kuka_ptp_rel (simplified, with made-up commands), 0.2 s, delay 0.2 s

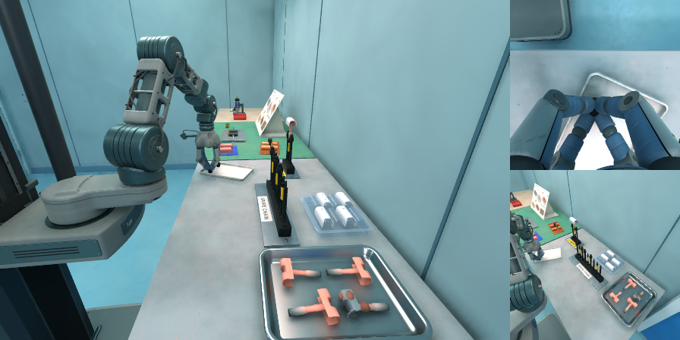R joints -6 -63 28 103 0 49 26, 370 384 38, 0 0 -100, 74 67 0, 6, tips 0 -13 156, 12 0 157, 0 12 157, -13 0 157. Torso joints 536. Base. Camera 446 -592 435, 11 91 -40, 99 -12 0

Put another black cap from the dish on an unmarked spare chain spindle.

PTP_REL {A1 0.86, A2 0.29, A3 -4.36, A4 -0.13, A5 0.01, A6 4.47, A7 -1.16}
GRIP(0.0)
